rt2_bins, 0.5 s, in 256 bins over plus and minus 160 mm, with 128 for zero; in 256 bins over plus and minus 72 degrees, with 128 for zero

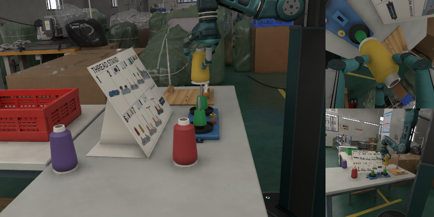R 294 -181 961, -14 -52 -84, -24 -81 54, 57, tips 0 -34 152, 33 19 152, -32 19 152. Base. Camera 941 764 1145, -43 -85 -30, -88 47 -6

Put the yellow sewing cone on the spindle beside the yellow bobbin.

0 127 130 118 129 128 128 184 128 128 128 128 128 128 128 128 128 128 128 128
